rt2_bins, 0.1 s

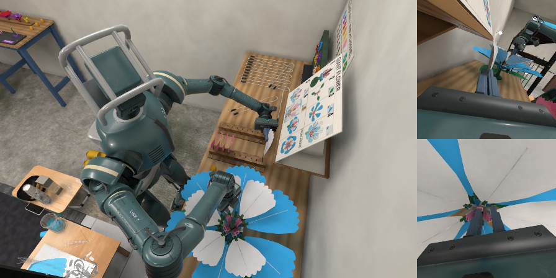R 413 -109 982, 13 -1 -99, 48 88 5, 20. L 518 276 960, 22 -97 8, -97 -21 12, 1. Base. Camera 453 -434 1877, -19 56 -81, 96 28 -3

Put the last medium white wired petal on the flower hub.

0 130 137 133 132 127 105 207 122 127 129 128 133 130 254 128 128 128
